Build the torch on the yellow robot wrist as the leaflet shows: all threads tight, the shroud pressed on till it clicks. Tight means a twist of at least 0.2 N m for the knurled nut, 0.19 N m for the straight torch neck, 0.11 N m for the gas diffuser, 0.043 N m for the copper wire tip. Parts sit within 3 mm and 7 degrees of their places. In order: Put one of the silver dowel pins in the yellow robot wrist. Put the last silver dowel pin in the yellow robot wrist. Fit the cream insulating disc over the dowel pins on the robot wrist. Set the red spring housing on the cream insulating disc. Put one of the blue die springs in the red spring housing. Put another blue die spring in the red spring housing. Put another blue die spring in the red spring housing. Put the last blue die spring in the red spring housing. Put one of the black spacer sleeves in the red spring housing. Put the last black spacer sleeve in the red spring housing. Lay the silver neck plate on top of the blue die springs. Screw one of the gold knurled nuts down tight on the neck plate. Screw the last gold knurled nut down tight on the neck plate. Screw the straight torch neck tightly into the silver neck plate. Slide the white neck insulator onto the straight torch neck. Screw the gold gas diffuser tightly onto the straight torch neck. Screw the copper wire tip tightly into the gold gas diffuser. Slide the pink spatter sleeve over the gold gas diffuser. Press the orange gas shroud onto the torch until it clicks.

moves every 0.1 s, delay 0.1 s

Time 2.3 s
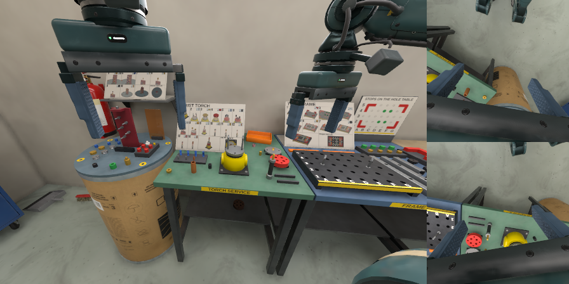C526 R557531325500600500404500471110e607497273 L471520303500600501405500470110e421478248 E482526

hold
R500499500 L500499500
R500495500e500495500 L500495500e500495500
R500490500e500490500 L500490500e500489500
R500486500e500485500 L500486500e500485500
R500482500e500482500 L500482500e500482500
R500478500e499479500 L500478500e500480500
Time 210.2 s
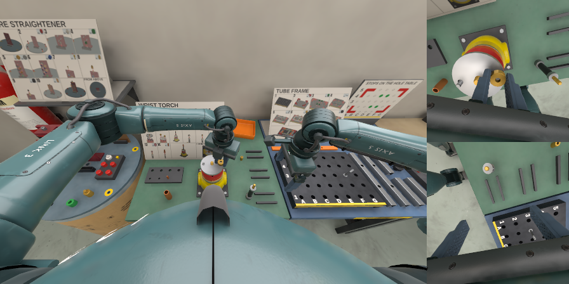C549 R558607308500600500507500600104e623551270 L507618326499600500585501448024e434551311 E500549

L500501500500552499500e501491502
L500501500500552500500
L500501500500552500500
L500501500500553500500
L500501500500553499500
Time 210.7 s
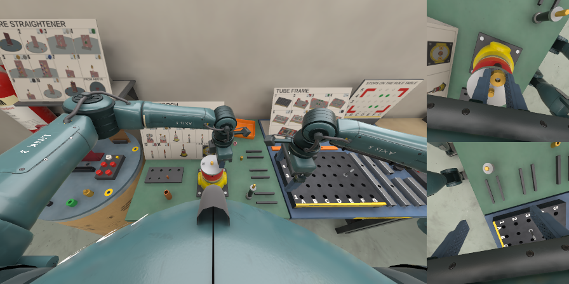C549 R558607308500600500507500600104e623551270 L507618326499600500502500400024e435547312 E500549

L500501500500552499500
L500501500500552500500
L500501500500552500500
L500501500500552500500
L500501500500552500500
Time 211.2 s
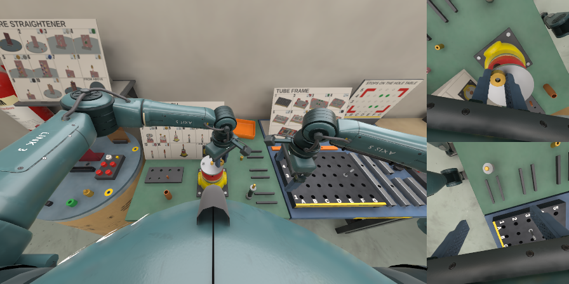C549 R558607308500600500507500600104e623551270 L507618326500600500417500444024e435545312 E500549

L500501500500553499500
L500501500500553499500
L500501500500552500500
L500501500500552500500
L500501500500552500500
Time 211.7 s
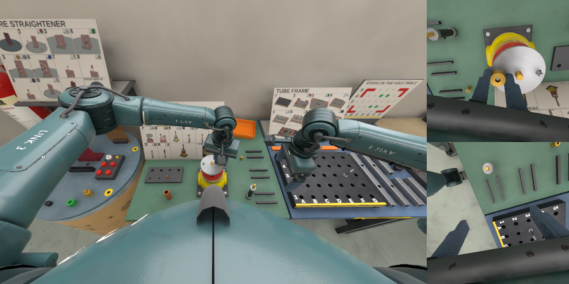C549 R558607308501600500507500600104e623551270 L507618326500600500408500540024e435544312 E500549

L500501500500552500500
L500501500500549500500
L500501500500530500500
L500501500500510500500
hold
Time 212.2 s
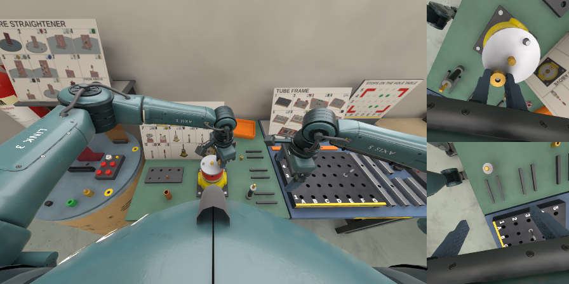C549 R558607308501600500507500600104e623551270 L507618326499600500462499592024e436543312 E500549

hold
L500501500500500500510
L500501500500500500506
hold
hold
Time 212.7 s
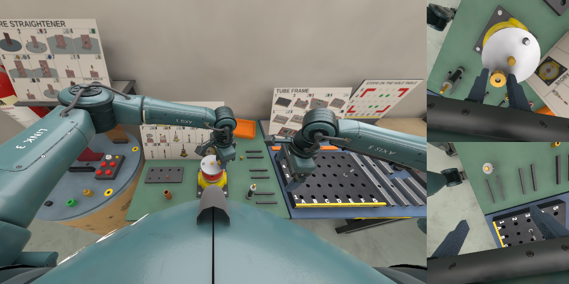C549 R558607308500600500507500600104e623551270 L507618326499600500463499593030e436543312 E500549

L500499500500496500500
L500499500500477500500
L500500500500458500500
L500500500500450500500
L500500500500448500500e500499500
